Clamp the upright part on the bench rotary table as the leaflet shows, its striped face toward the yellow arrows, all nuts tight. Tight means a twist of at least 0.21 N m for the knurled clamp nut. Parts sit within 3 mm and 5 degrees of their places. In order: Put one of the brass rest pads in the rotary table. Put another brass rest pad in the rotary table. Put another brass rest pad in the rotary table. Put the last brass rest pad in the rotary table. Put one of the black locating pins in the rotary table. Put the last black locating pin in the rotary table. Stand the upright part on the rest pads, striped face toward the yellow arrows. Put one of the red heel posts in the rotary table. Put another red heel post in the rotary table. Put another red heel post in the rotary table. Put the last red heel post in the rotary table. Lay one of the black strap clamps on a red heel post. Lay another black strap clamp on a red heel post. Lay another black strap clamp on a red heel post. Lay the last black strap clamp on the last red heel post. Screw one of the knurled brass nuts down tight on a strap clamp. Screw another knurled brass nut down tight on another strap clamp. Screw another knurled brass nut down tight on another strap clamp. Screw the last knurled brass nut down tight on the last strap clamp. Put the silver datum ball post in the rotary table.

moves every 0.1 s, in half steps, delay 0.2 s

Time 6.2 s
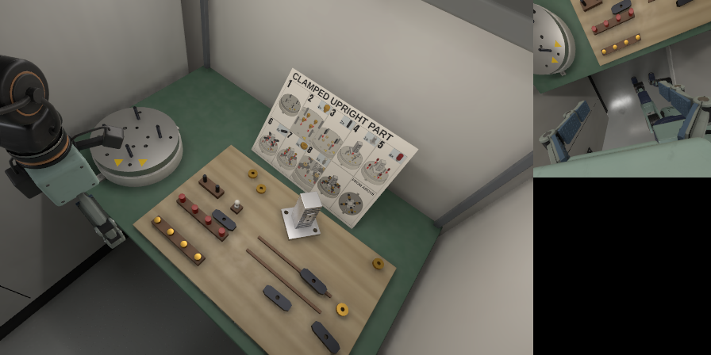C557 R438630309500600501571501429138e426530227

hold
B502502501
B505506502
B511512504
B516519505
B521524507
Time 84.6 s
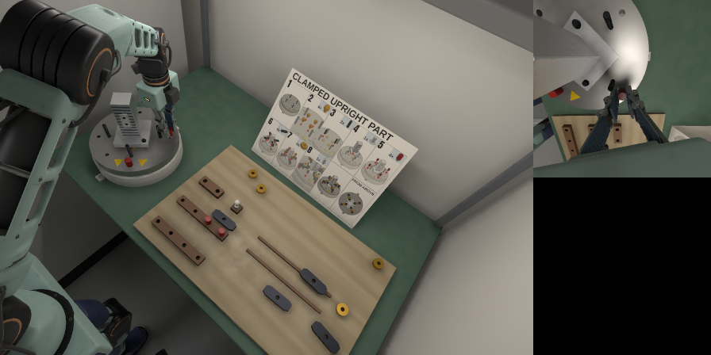C557 R446678403500600502542498591017e446563326

R500510500
R500510500
R500508500
R500508500
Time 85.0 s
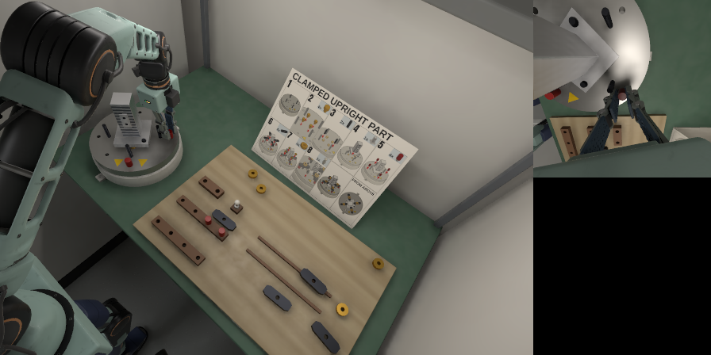C557 R446680403500600501542499591017e447564327

hold
hold
R500500500
hold
hold
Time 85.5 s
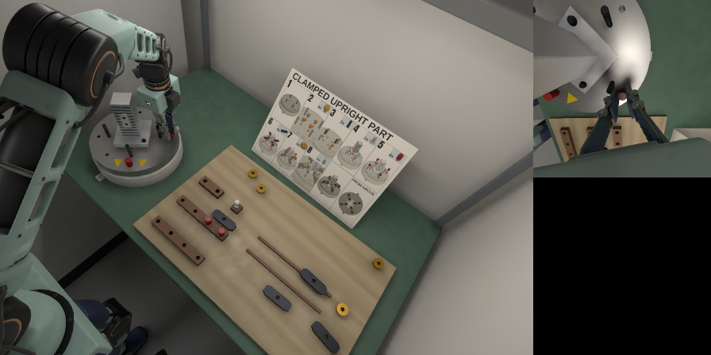C557 R446681403500600502542498591017e447565328

hold
R500500500500500500516
hold
hold
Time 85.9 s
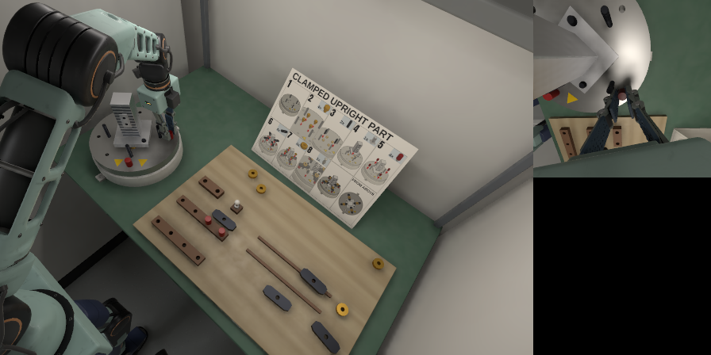C557 R446681403500600502542499591017e447565328

hold
R500492500
R500474500
R504460495500504500500
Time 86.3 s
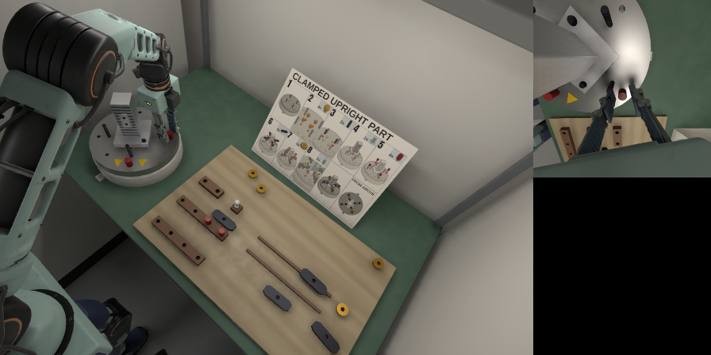C557 R446680403500600501542499591033e447565328

R512458483500516500500
R523466467500530500500
R534480446498544501500
R541492428498556501500
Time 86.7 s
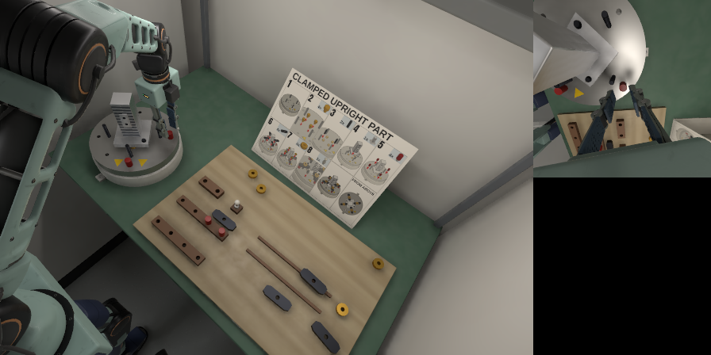C557 R448672401501600502550498586033e446560324

R546502419500564500500
R547506413500566500500
R547510413498566501500
R546514416498568501500
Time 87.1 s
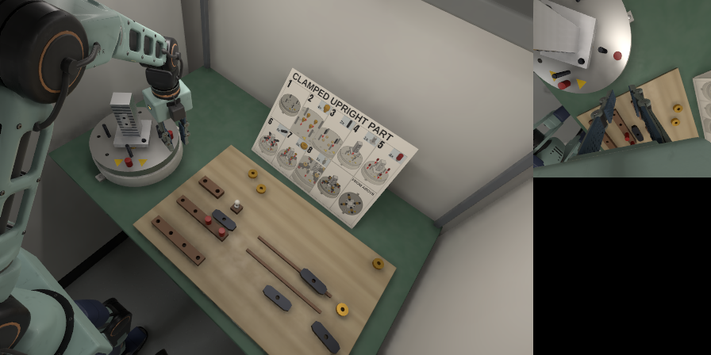C557 R457671385501600502582498557033e446551314

R546516416497568500500
R547518413497568500500
R546518416500566500500
R545522417500566500500
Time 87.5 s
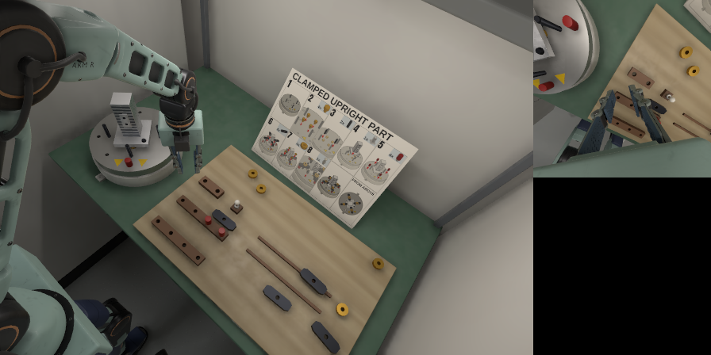C557 R468674366501600501600499508033e445545306

R543524421500562500500
R537526431500554500500
R532528443497542500500
R523536454497528500500
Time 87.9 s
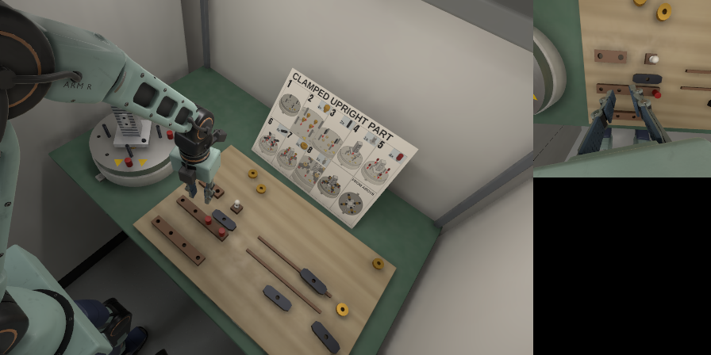C557 R478680348501600502592500460033e446542300

R512546473
R507548487
R504538495
R500526500
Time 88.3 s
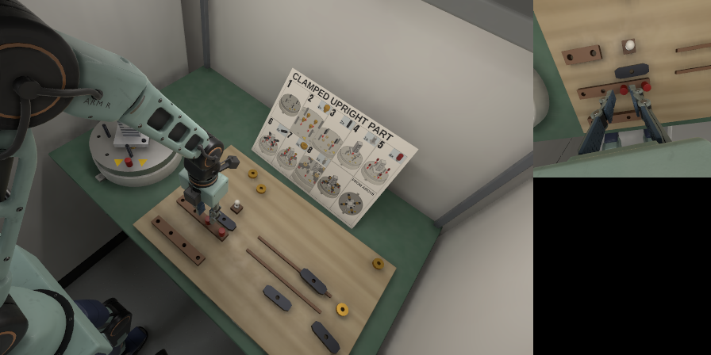C557 R482688339501600501583500445033e450544301

R498512501
hold
R500500500
hold
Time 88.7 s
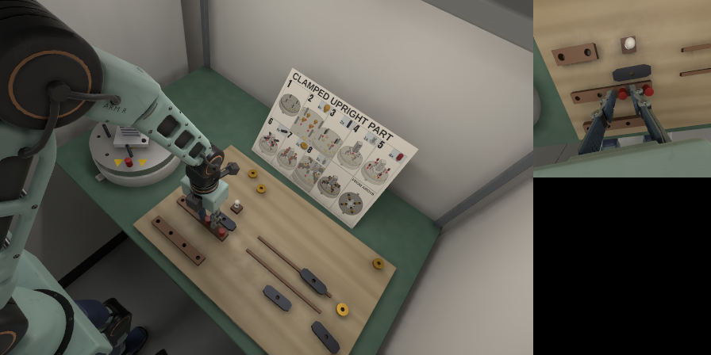C557 R482693339501600501584500445033e453548304

hold
R500500500500500500467
hold
hold
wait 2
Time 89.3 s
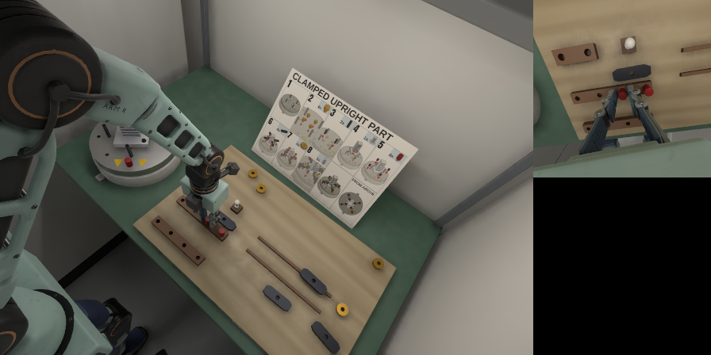C557 R482693339501600501584500445019e453548304

hold
hold
R500484500
R500466500
R484452505
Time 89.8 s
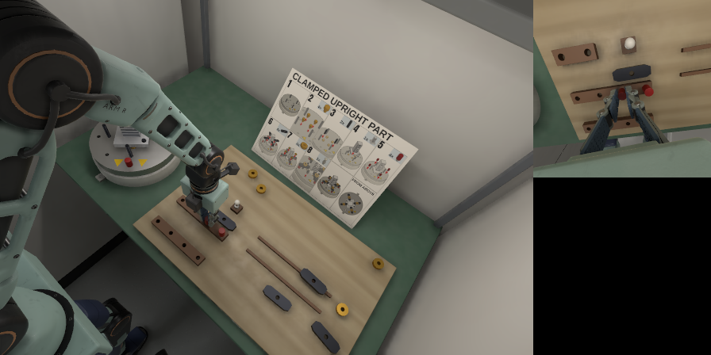C557 R482693339501600501584500445017e453548304

R463446511500502500500
R431450523500506500500
R402460530500510500500
R388470538498514501500
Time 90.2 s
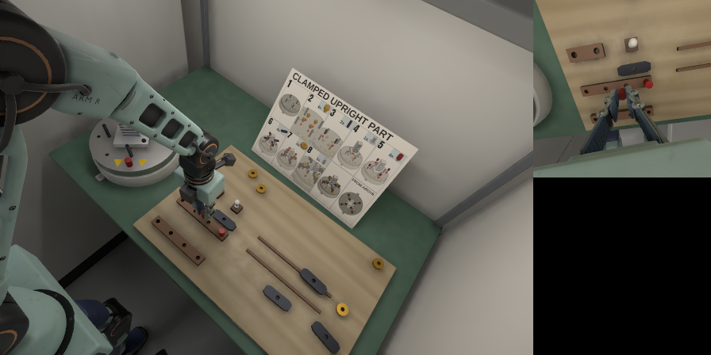C557 R479683340501600501583499445017e447542299

R386478542500514503500
R387484547500514503500
R387486550501514502500
R389490555500514500500
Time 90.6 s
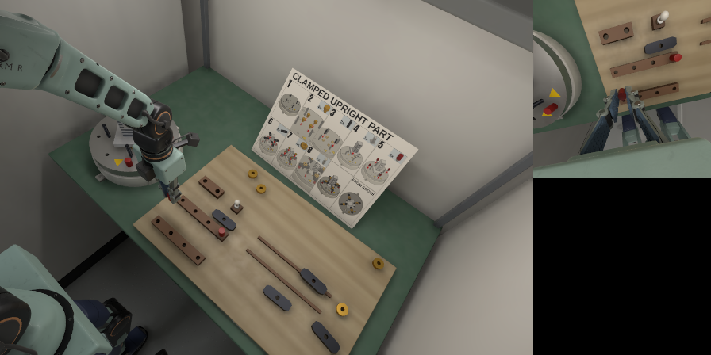C557 R455676348501600501578500437017e433537298

R390490560501514502500
R394490566501514502500
R398490571501514502500
R404490579501514502500
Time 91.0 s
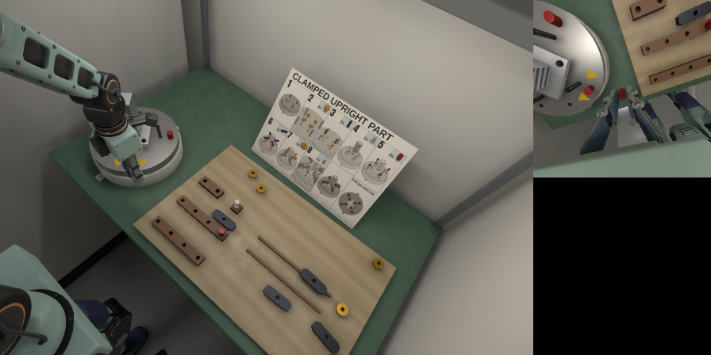C557 R430674360501600501570500429017e422538302

R408490586501514502500
R417490592501512502500
R429490595501512502500
R448496586
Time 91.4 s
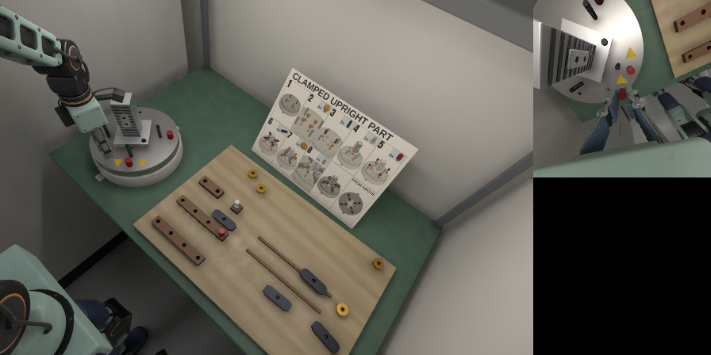C557 R408671377501600500562500422017e413543312

R467504571503502500500
R483516546
R496526521
R500526507
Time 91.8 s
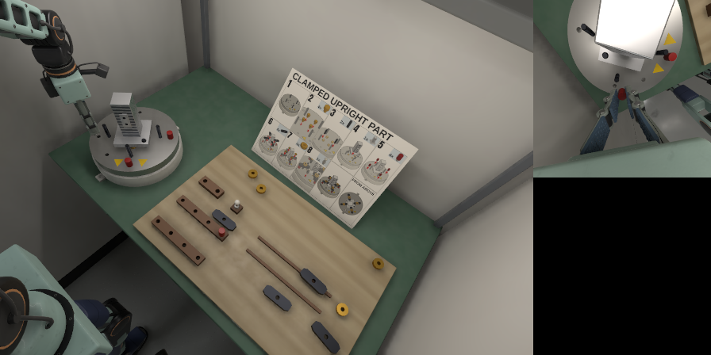C557 R396670396500600500558500418017e407553323

R501518502
R500510500
R502504499
hold
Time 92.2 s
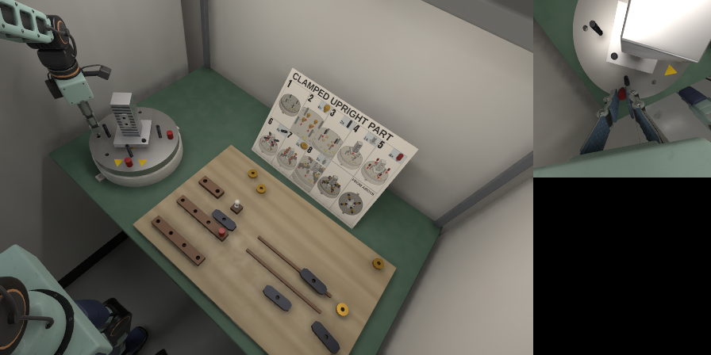C557 R395676399500600501558501418017e407556327

R500500500
hold
hold
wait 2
R497502500
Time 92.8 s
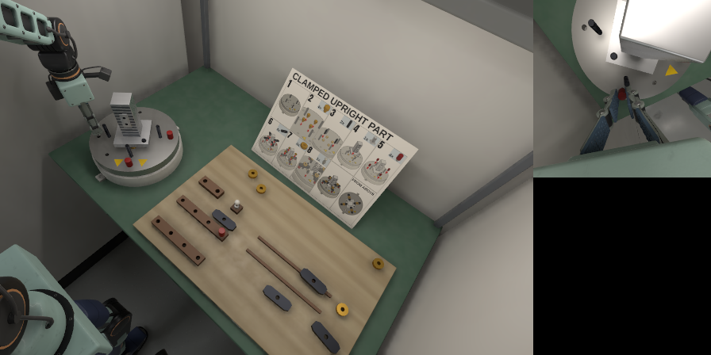C557 R395676399500600501558501418017e407556327

R496506498
R496508498
R500508500
R500510500
R500510500
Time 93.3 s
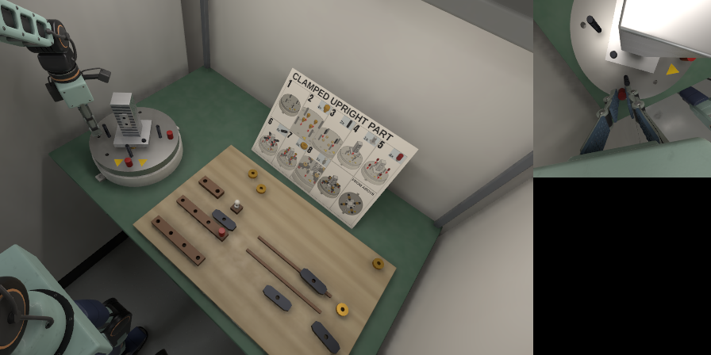C557 R395677399500600501558501418017e406557327

R500510500
R500510500
R500510500
R500506500
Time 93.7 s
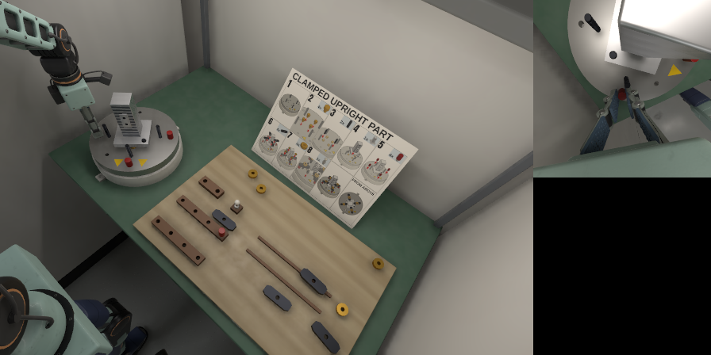C557 R395680399500600501558501418017e406558328

R500502500
hold
hold
R500502500500500500516
hold
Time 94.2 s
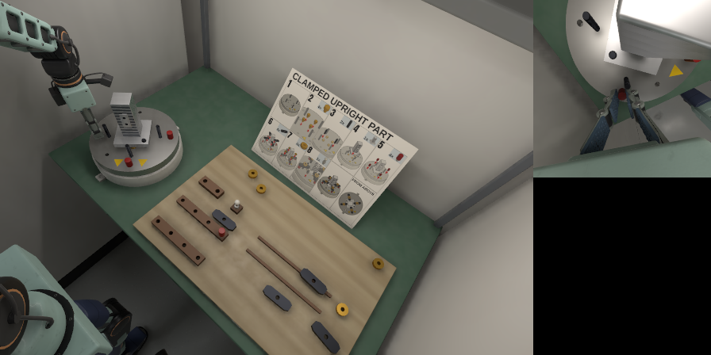C557 R395681399500600501558501418017e406558329

hold
hold
R500492500
R498470501
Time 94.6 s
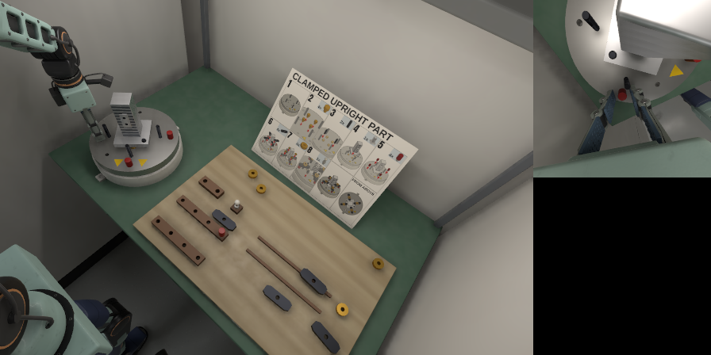C557 R395681399500600501558501418033e406558329

R502456493
R509460473
R523470452
R545480427
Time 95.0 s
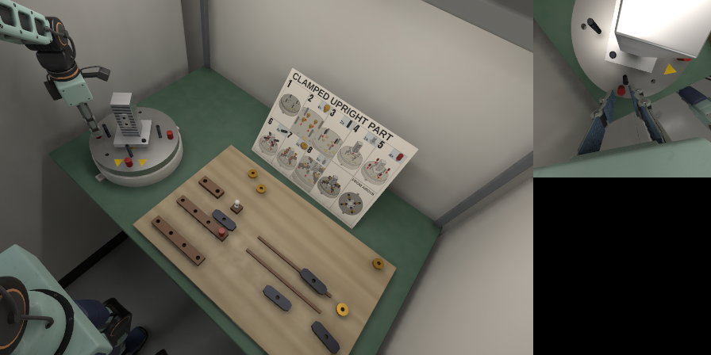C557 R395674397500600501558501418033e406556326

R566490412
R580498411
R586504418498502501500
R591506425497502500500
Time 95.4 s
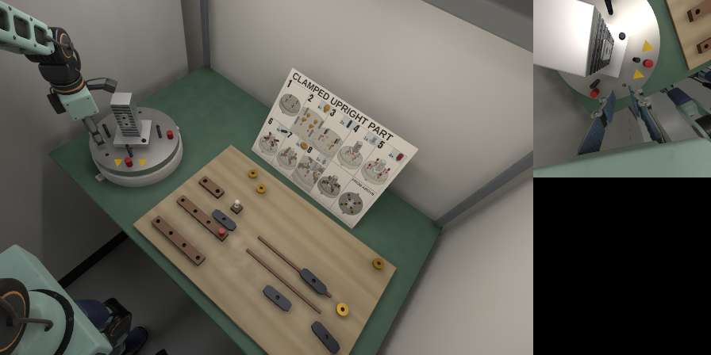C557 R406671381500600502558501418033e411545315

R596506428
R598508434
R601510437
R603510441
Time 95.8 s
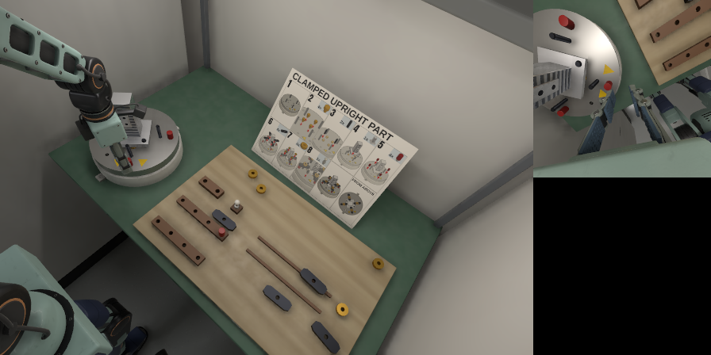C557 R427672365500600502557501418033e419539305

R606510444
R607512445
R607512448499502498500
R606514451
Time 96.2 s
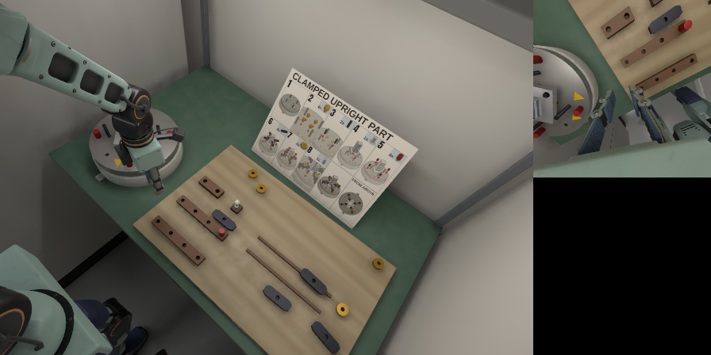C557 R450675352500600501557501418033e428537299

R606516451
R606520451
R601524450
R589530454
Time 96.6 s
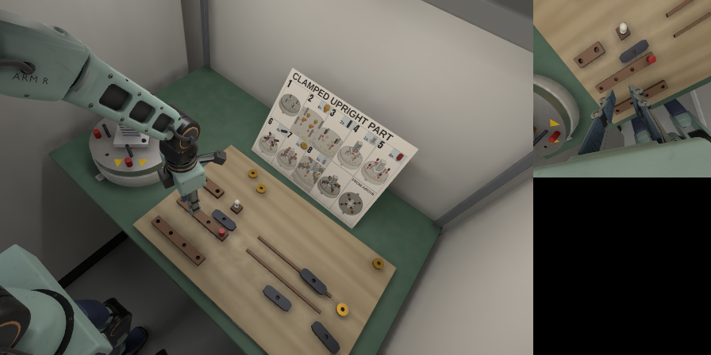C557 R474678341501600501557501418033e438538298

R568538463
R539546478
R517546489
R505538496
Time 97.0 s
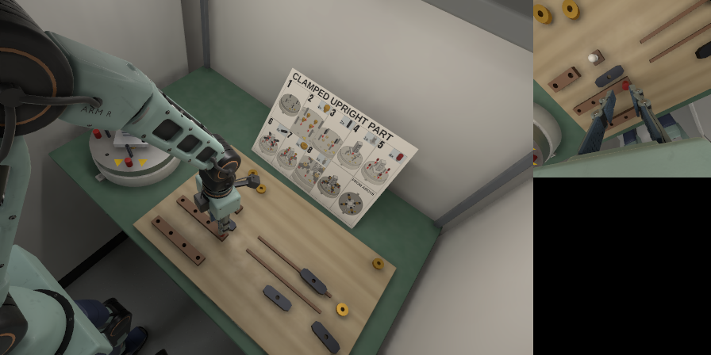C557 R491685331501600501557500418033e451543298

R500526500
R498512501
hold
R500500500
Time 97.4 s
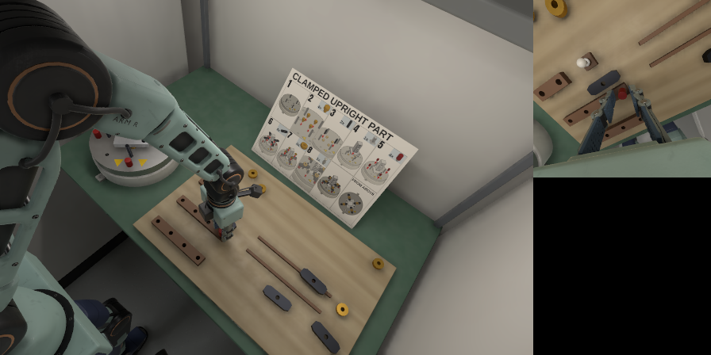C557 R493693331501600501557500418033e456548301

hold
hold
R500500500500500500467
hold
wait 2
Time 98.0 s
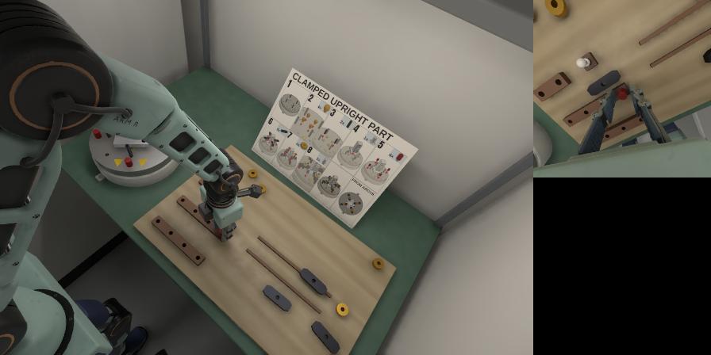C557 R493693331501600501557500418031e456548302

hold
hold
R500494500
R500476500
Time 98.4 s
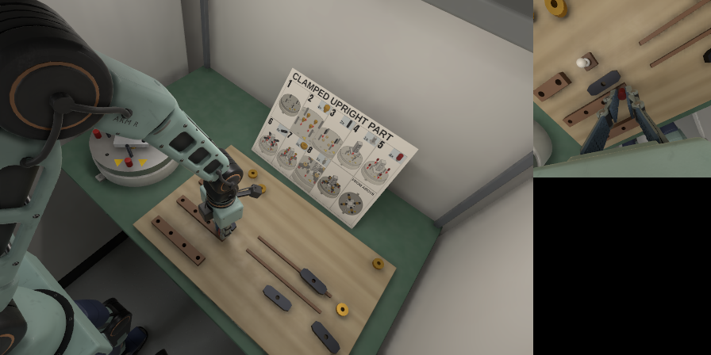C557 R493693331501600501557500418017e456548302

R494456505500504500500
R477446520500514500500
R462446542500524500500
R445450570498534501500
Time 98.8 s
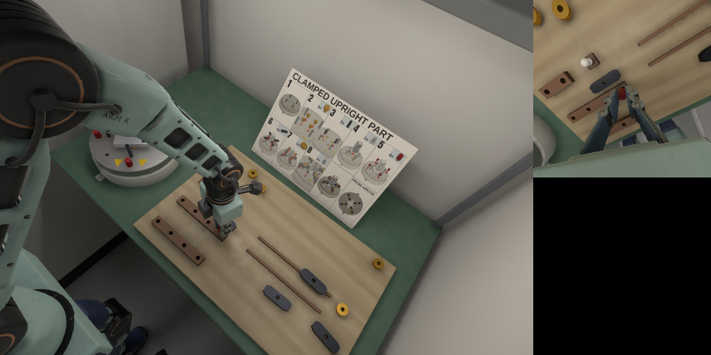C557 R492688331501600501556500417017e453545300

R437458589498540501500
R435464603500544500500
R438472606501544502500
R442476605501544502500
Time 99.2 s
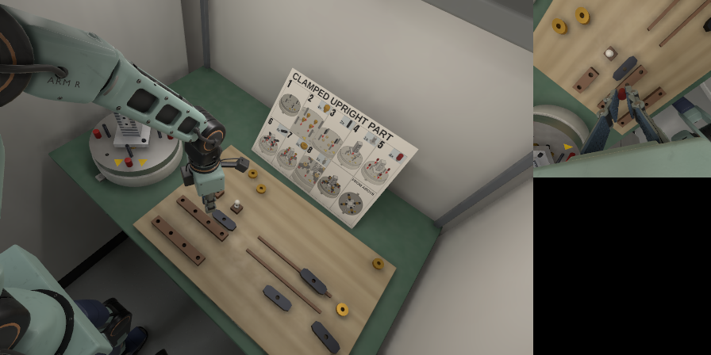C557 R481677345501600500534500406017e441541302

R443478607503544500500
R443480610502544499500
R443482610502544499500
R441482611503546500500
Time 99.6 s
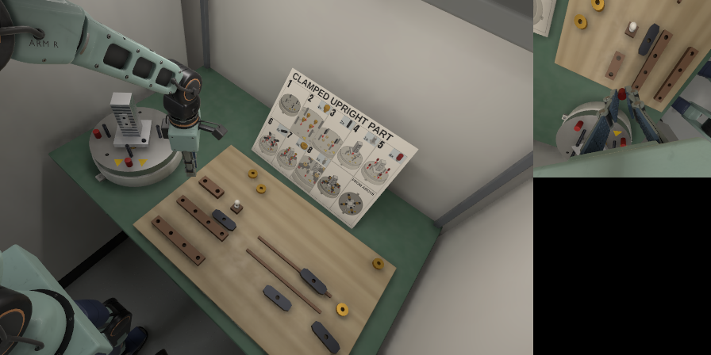C557 R468671369501600500501500400017e432544311

R440482609503546500500
R440484609501544502500
R436486607500544500500
R434486601502544499500
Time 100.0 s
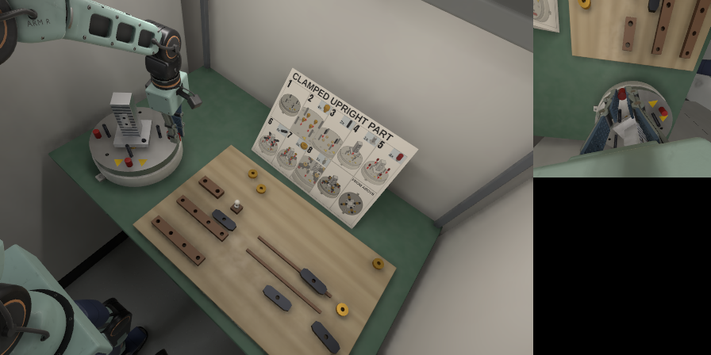C557 R455667393501600501467501406017e424552323

R427486599504544499500
R419490595503544500500
R417498582503540500500
R421508558503536500500
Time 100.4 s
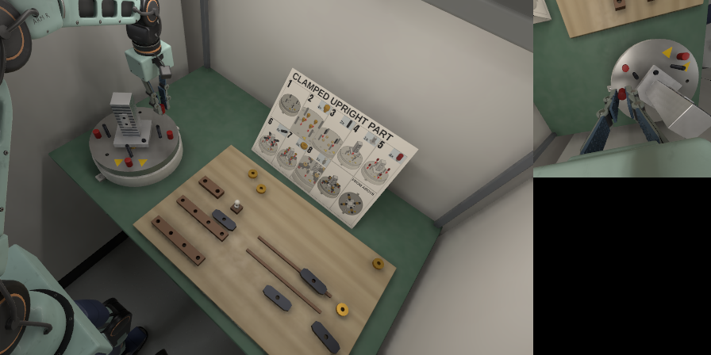C557 R440663416501600500437501422017e416566335

R432518533503526500500
R452534507501512502500
R473542491
R489538489
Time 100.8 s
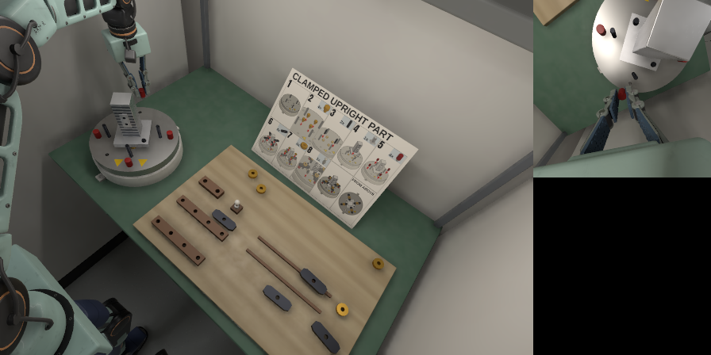C557 R422665429501600501419501441017e410579343

R497528492
R499522496
R500516497
hold
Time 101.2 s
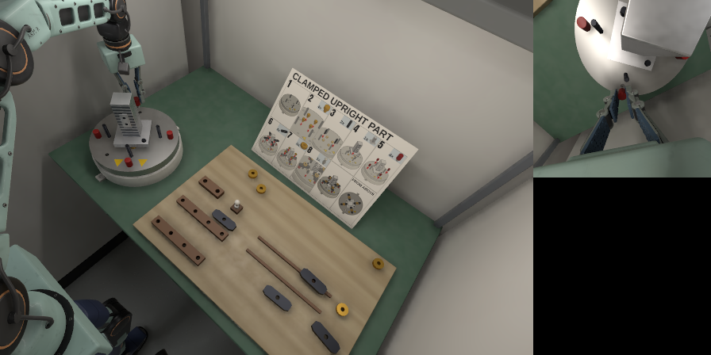C557 R418673427500600501418500443017e407579343

R500502500
hold
hold
hold
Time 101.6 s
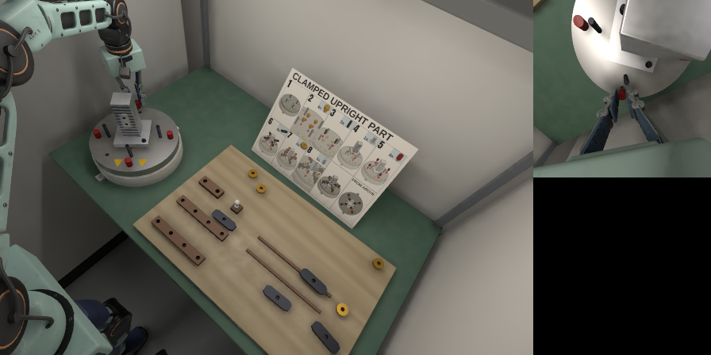C557 R418675427500600501418500442017e407580343

R500502500
R500506500
R502508499
R502508499
R500510500
R499510498
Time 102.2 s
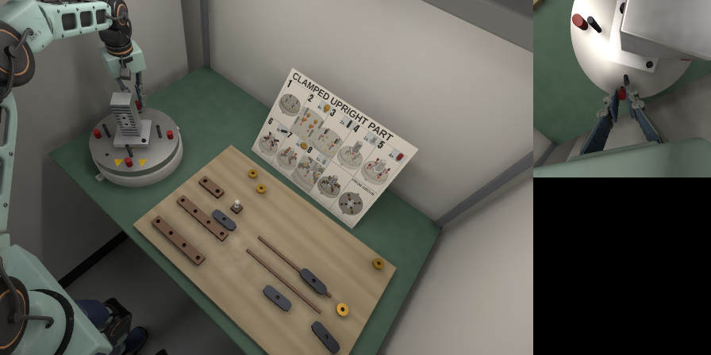C557 R419677427500600501418500442017e407580343

R499510498
R500508500
R500510500
R500510500
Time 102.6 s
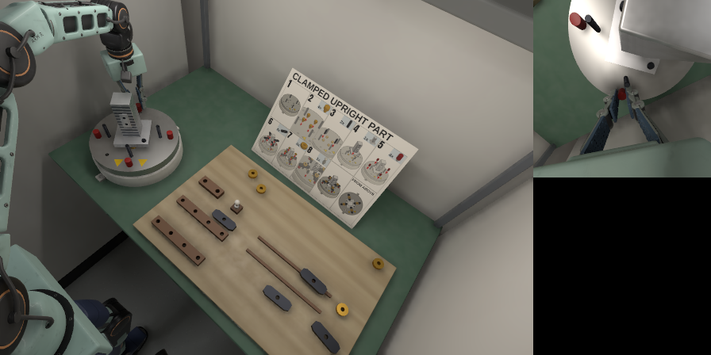C557 R419679427500600501418500442017e407581343

R500508500
hold
hold
R501502502500500500524
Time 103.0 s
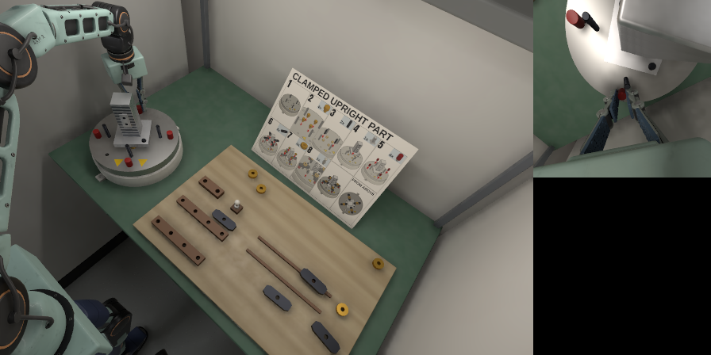C557 R419681426500600501418500442017e407582344

hold
hold
hold
hold
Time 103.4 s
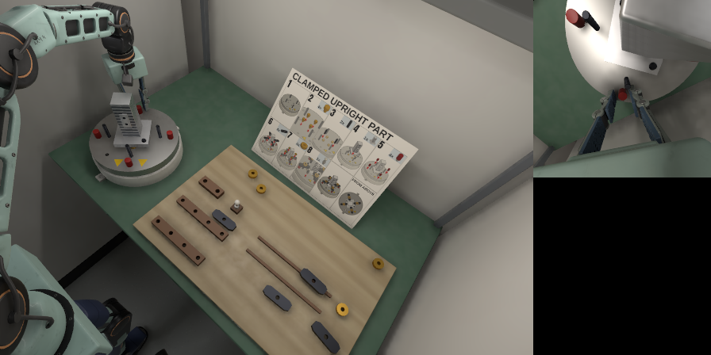C557 R419681427500600501418500442036e407582344

hold
R500492500
R500470500
R502448503
R510432513
